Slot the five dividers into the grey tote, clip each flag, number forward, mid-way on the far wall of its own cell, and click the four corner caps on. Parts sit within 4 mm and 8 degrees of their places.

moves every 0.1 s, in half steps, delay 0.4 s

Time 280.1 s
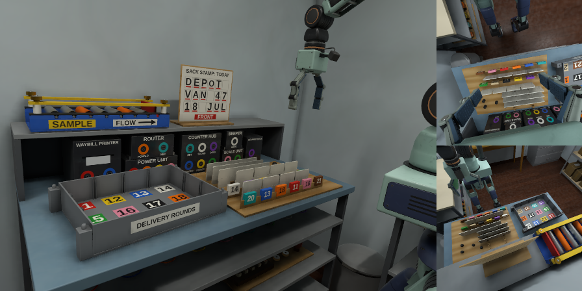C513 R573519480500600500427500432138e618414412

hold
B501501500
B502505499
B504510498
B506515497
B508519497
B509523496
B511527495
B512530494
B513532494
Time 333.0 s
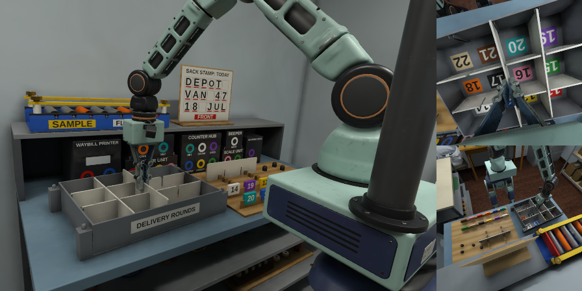C513 R452579436500600500426500433003e509446415

hold
R500502500500500500513
hold
hold
R500500500
hold
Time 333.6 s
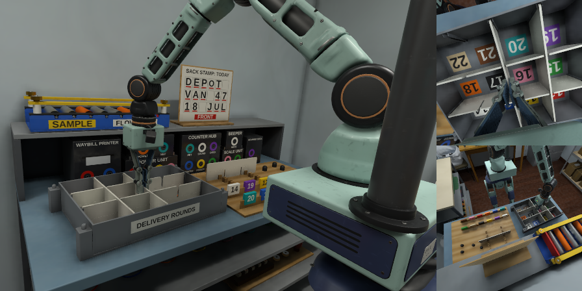C513 R452581436500600500426500433003e508447415

hold
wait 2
R500480500
R501458502
R511446514500494500500
R524448530500486500500
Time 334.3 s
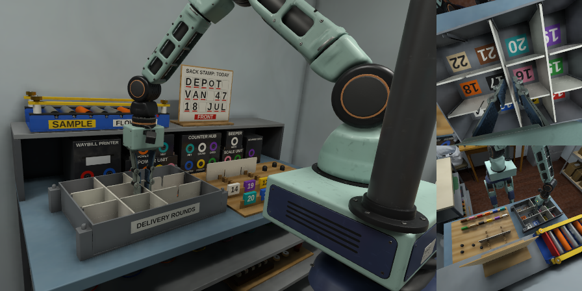C513 R452581436500600500426500433019e508447415

R539468551500476500500
R554488565499468498503
R560498576499464498503
R560500576500464500500
R560502576500464500500
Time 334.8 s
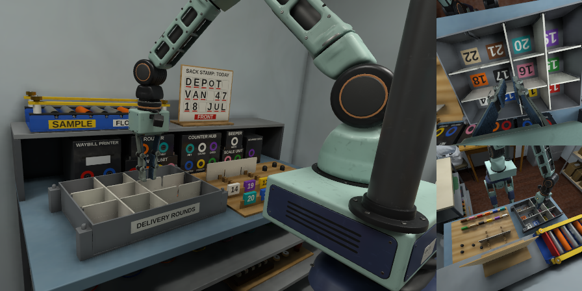C513 R459569444500600501436500423019e517440416

R560502576500462500500
R560500576500462500500
R560498576500464500500
R558500577500464500500
R557502575500462500503
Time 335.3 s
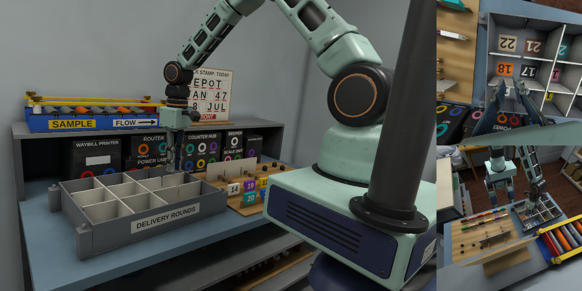C513 R474569463500600500464500407022e529440428

R561500577502462499500
R560500576502464499500e548520538
R560500576502464499500
R559500574500464500500
R559500574500462500500
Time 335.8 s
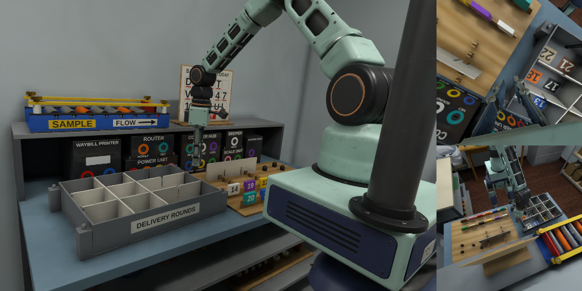C513 R490569484500600500498500400025e541444438

R558500577500462500500
R557500575500464500503
R559500574502464499500
R555500567502466499500
R548500560502472499500
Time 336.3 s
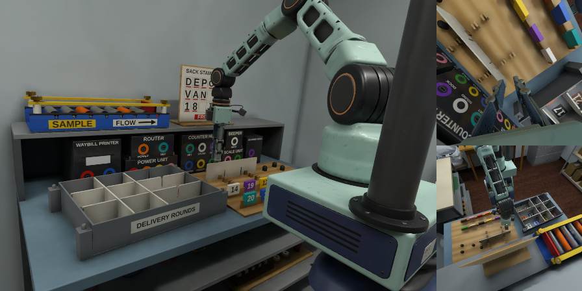C513 R506569505500600499533500406025e554451448

R533504545500478500500
R520506528500486500500
R511504514502494499500
hold
hold
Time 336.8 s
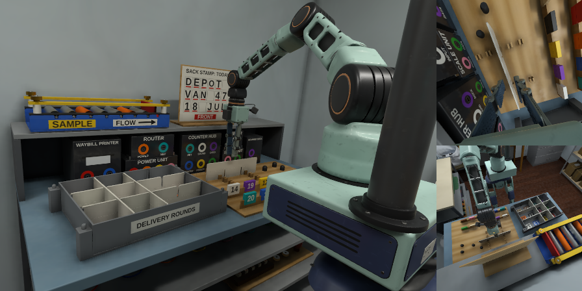C513 R520569522500600499559499419028e562461455

hold
hold
R500516500
R503532501500500500495
R503538501
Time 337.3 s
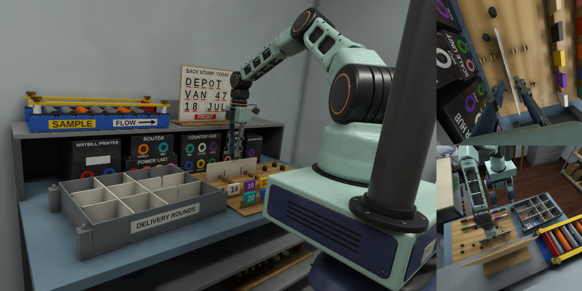C513 R522570524500600500561500421028e562462456

R500534500500500500491
R500532500
R500526500
R500516500
R500504500
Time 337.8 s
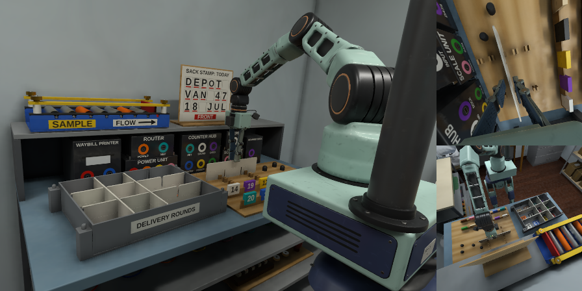C513 R522577524501600500561500421019e561466457

hold
hold
R500500500501500502481
hold
hold
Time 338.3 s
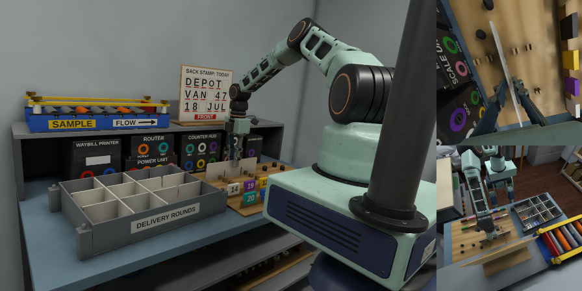C513 R522581524501600500561500421019e561468458

hold
hold
hold
hold
hold
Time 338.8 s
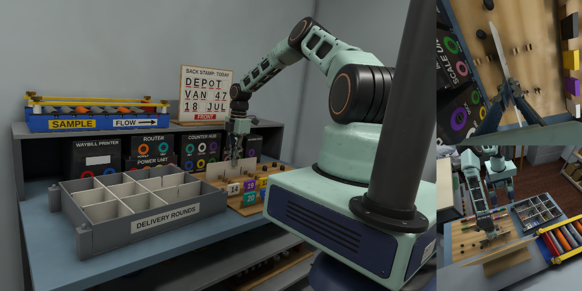C513 R522581524500600500561500421004e562467458

R500480500
R500456500
R500430500
R499416498
R490416488499508498500
R480432472499516498500
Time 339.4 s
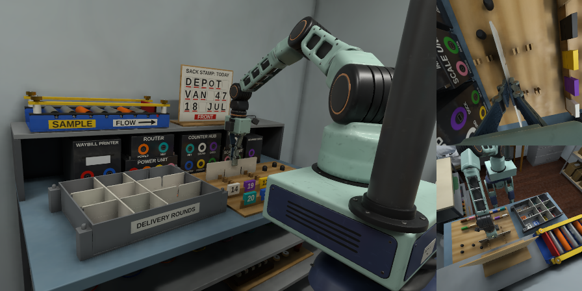C513 R522578524500600500561500421003e562465457

R467462455499524498500
R460488445499532498500
R456500438499536498500e481470477
R455500436499538498500e479472475
R455500436498538501500
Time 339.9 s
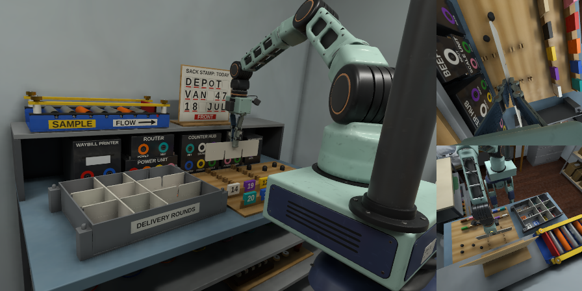C513 R519558520501600501554500416003e560452450

R453500437498538501500
R455500436499536498500
R456500438499536498500
R455500436499536498500
R454498439499536498500
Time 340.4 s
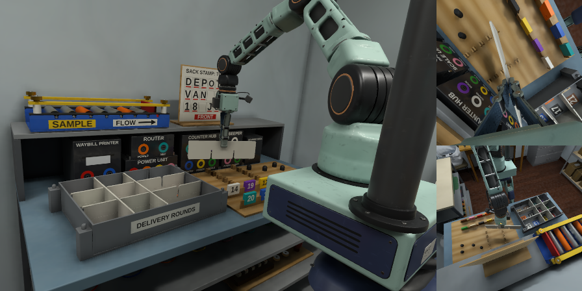C513 R506558503501600500522499402003e554444443

R456500438499536498500
R454498439500536500500
R455500436500536500500
R455500436499536498500
R453500437499538498500
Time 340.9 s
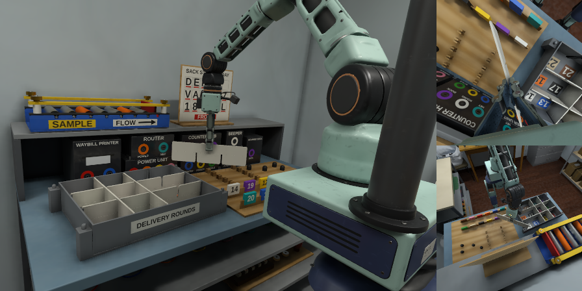C513 R494558486503600499487499401003e544439434

R454498439500538500500
R455498436500536500500
R456500438497536499500
R459500443497534499500
R464500452500528500500
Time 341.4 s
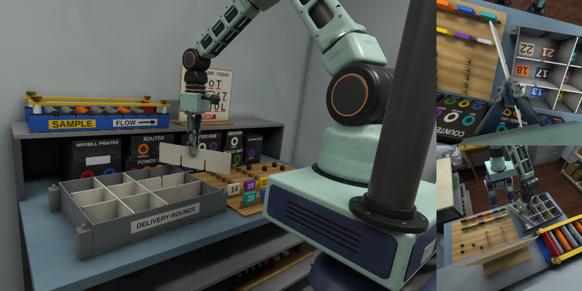C513 R481558468503600498453500412003e535435426

R475506464500520500500
R485510481500512500500
R494508494
R499502498
R500500500500500500500
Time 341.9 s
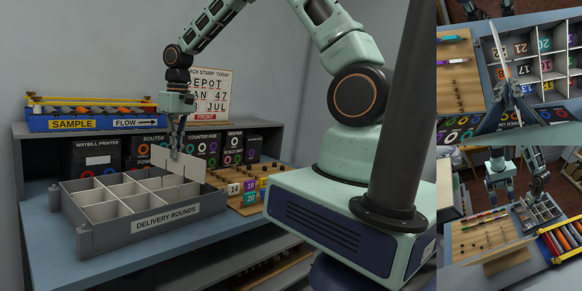C513 R470558453503600497429500430003e528434419

hold
hold
hold
R499504498
R499510498
R501512497
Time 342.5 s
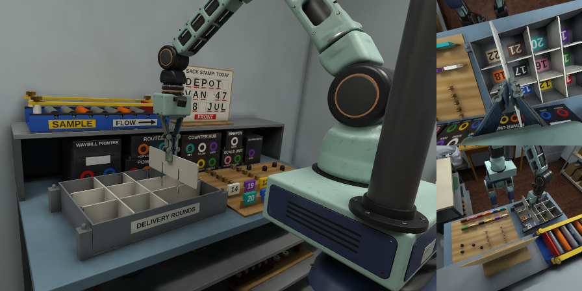C513 R469560451503600496426500433003e527435419

R501510497
R500510500
R500510500
R499508503
R498504504
R494502506
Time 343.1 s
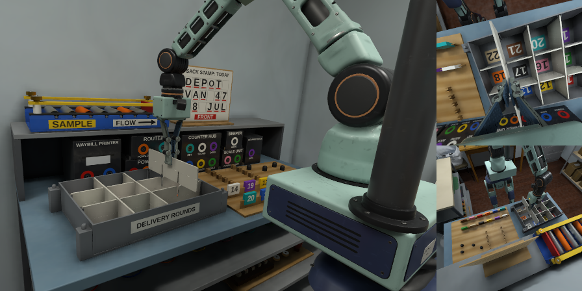C513 R469562451503600496426500433003e526436420

R496502505
R497504502
R498504501503498501500
R500506500504498502500
R500508500503500505500
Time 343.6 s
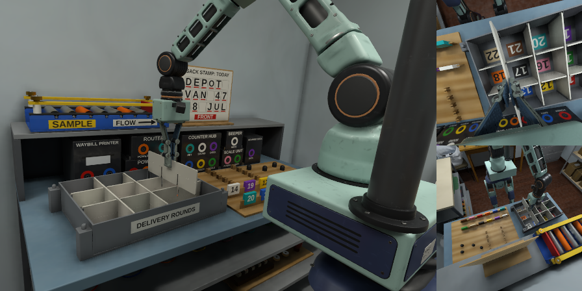C513 R468564452503600496426500433003e525437421

R500508500503500505500
R500508500
R500508500503500501500
R500506500
R500502500501500502500
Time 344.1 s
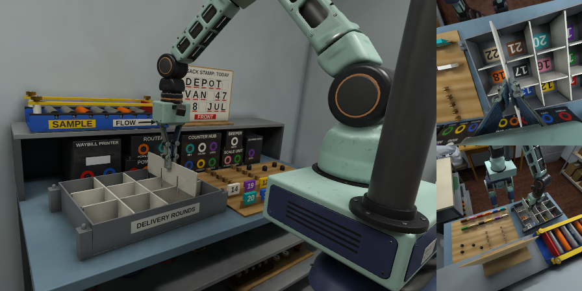C513 R468566451501600498426500432003e525437420

hold
hold
R500508500
R500520500
R500530500
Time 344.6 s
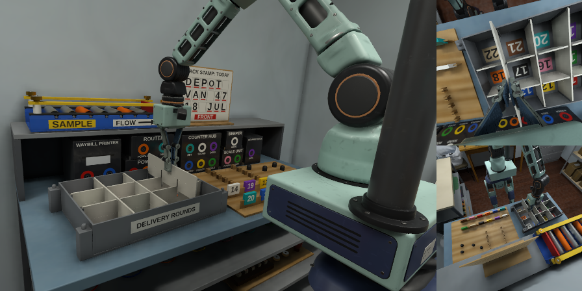C513 R469567451500600500426500432003e525437420

R500534500
R500536500
R500536500
R500530500
R500524500
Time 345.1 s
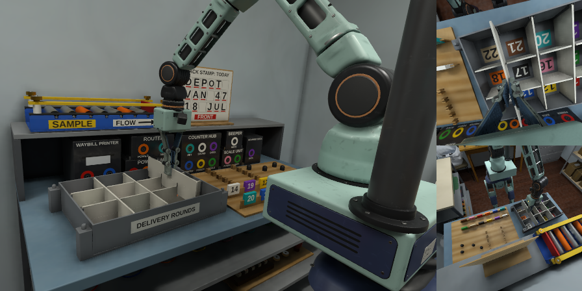C513 R469572451500600500426500432003e522439422

R500516500
R500512500
hold
hold
R500500500
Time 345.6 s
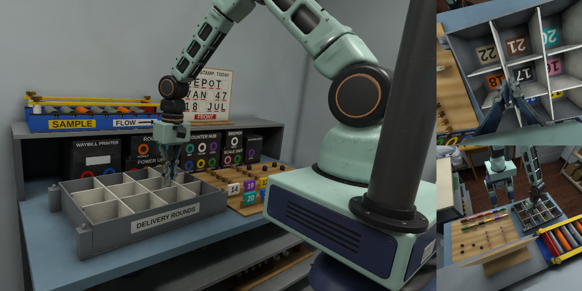C513 R469581451500600500426500432003e519443424

hold
hold
hold
R500500500500500500513
hold
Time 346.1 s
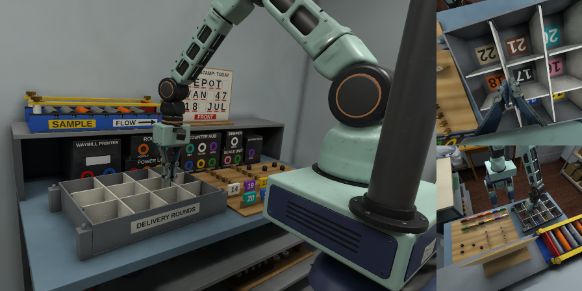C513 R469581451500600500426500432003e519444424

hold
hold
hold
hold
hold
hold
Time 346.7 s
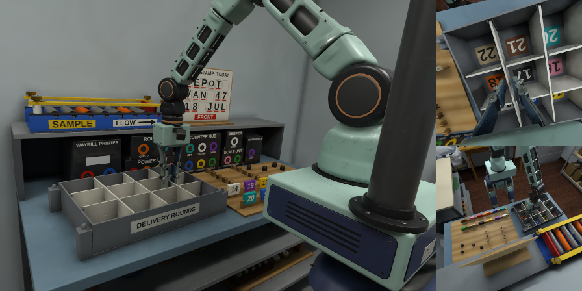C513 R469581451500600500426500432019e519444424

R500484500
R503464501
R515450505500496500500
R531446511500488500500
R557464518500478500500
R577486527500468500503
R589500531500464500500
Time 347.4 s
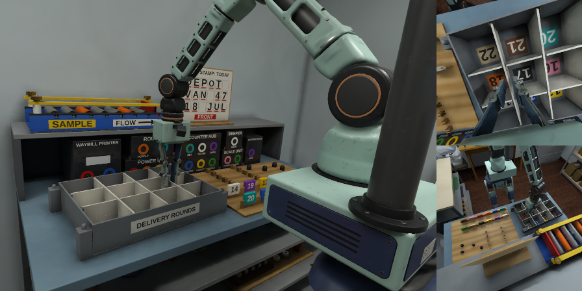C513 R469576451500600500427500432019e523440422

R591502532499464498503
R591500532499464498500
R590500533500464500500
R590500533500464500500
R590500533499464498500
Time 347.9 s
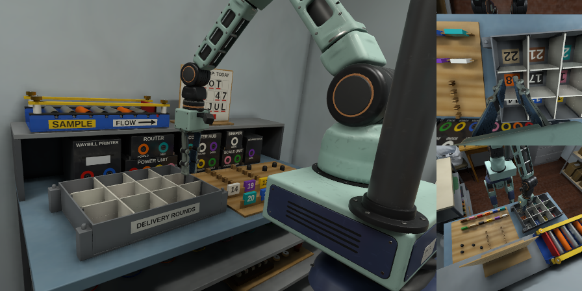C513 R488569458500600500447500415023e538433424

R591500532501466497500
R590500530502466499504
R589500531500464500500
R590500533499464498503
R590502533499464498500
